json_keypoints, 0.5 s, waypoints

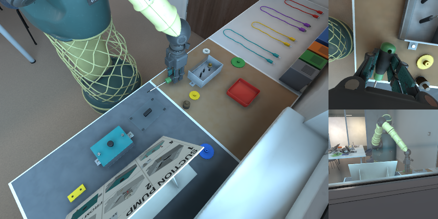R 701 -25 36, 1 1 -100, 95 -33 0, 32. Camera 960 -454 645, -28 37 -89, 80 60 -1
{"arm": {"points": [700.5, -25.8, 156.4, 676.8, -16.2, 36.4, 725.7, -33.1, 36.5]}}

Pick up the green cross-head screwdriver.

{"arm": {"points": [700.4, -54.1, 223.3, 682.6, -41.1, 103.5, 722.6, -54.2, 103.6]}}
